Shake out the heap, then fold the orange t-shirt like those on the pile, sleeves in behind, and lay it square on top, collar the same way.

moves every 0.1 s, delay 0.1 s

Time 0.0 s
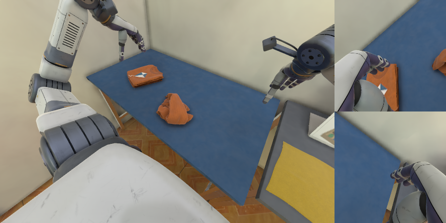C550 R599568331500600500568500573096t515488623i521606624m504606625r487607622l472604602e617546241 L465552377500600500432500427096t515512623i521394624m504394625r487393622l472396602e401562325 E543550

hold
B500504500
B500513500
B499527500
B498541500
B498553500
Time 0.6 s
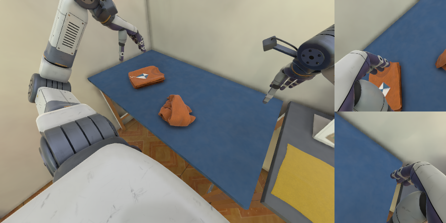C550 R598568331500600500568500573096t515488623i521606624m504606625r487607622l472604602e617546240 L465552377500600501432500427096t515512623i521394624m504394625r487393622l472396602e402562325 E543550

B498561500
B498565500
B498566500
B498565500
B498560500
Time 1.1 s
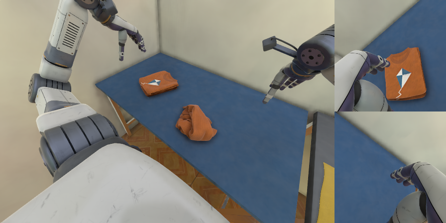C550 R599568331500600500568500573096t515488623i521606624m504606625r487607622l472604602e619546239 L465552377500600500432500427096t515512623i521394624m504394625r487393622l472396602e404562323 E543550

B498552500
B498542499
B499529499
B500516500
hold
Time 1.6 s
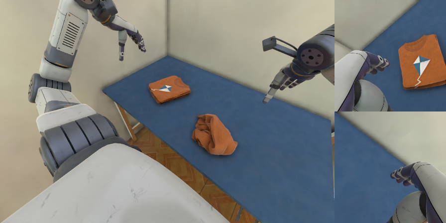C550 R599568330500600500568500573096t515488623i521606624m504606625r487607622l472604602e618546240 L465553377500600500432500427096t515512623i521394624m504394625r487393622l472396602e403562324 E543550

hold
hold
hold
hold
hold
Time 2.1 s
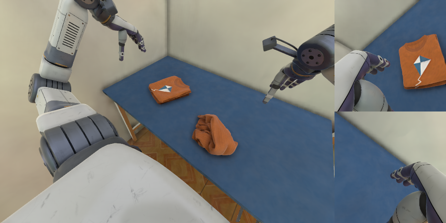C550 R599568331500600500568500573096t515488623i521606624m504606625r487607622l472604602e617546241 L465552377500600500432500427096t515512623i521394624m504394625r487393622l472396602e401562325 E543550

hold
hold
E497500
E480502
E449505
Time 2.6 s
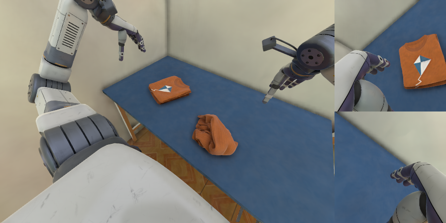C550 R598568331500600500568500574096t515488623i521606624m504606625r487607622l472604602e617546242 L464552376500600500432500426096t515512623i521394624m504394625r487393622l472396602e401562325 E543550

E414509
E386512
E374513
E381512
E405510
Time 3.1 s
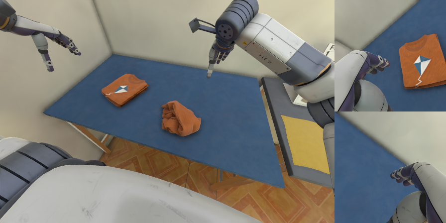C553 R540567364500600500527500596096t515488623i521606624m504606625r487607622l472604602e598545293 L400551343500600500473500404096t515512623i521394624m504394625r487393622l472396602e368561269 E515553

E441506
hold
hold
hold
hold
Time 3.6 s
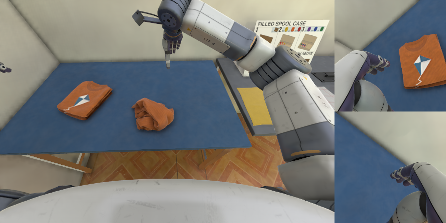C554 R503566370500600500500500600096t515488623i521606624m504606625r487607622l472604602e577545317 L374551313500600500500500400096t515512623i521394624m504394625r487393622l472396602e362560232 E500554

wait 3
R500496500e500496500 L500496500e500496500
R500490500e500490500 L500490500e500490500
R500482500e500482500 L500482500e500482500
R500476500e500477500 L500476500e500477500
R500471500e499473500 L500471500e499472501
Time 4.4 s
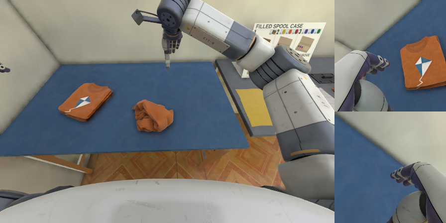C554 R503566370500600500500500600096t515488623i521606624m504606625r487607622l472604602e577546317 L373550313500600500500500400096t515512623i521394624m504394625r487393622l472396602e362561232 E500554

R500475500e499476500 L500475500e500475501
R500477500e500478500 L500477500e500477501
R500476500e500476500 L500476500e500476501
R500477500e500477500 L500477500e500477500
R500478500e500478500 L500478499e500478500
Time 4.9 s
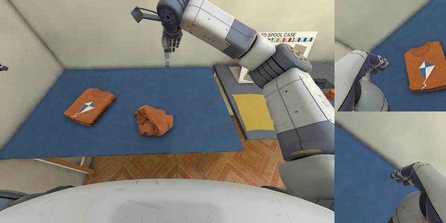C554 R503564370500600500500500600096t515488623i521606624m504606625r487607622l472604602e577544317 L373549313500600500500500400096t515512623i521394624m504394625r487393622l472396602e362560232 E500554

R500478500e500478500 L500478500e500478500
R500479500e500479500 L500480500e500479500
R500480500e500480500 L500480500e500480500
R500481500e500481500 L500481500e500481500
R500481500e500481500 L500480500e500481500
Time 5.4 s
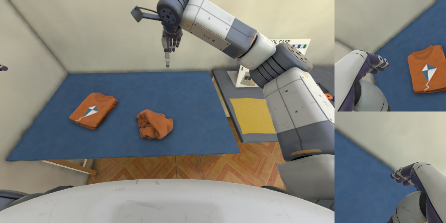C554 R503564370500600500500500600096t515488623i521606624m504606625r487607622l472604602e577544317 L373549313500600500500500400096t515512623i521394624m504394625r487393622l472396602e362559232 E500554

R500481500e500481500 L500481500e500481500
R500482500e500481500 L500481500e500481500
R500483500e501482500 L500484500e501482499
R500489500e501486500 L500489500e501487498
L500495500
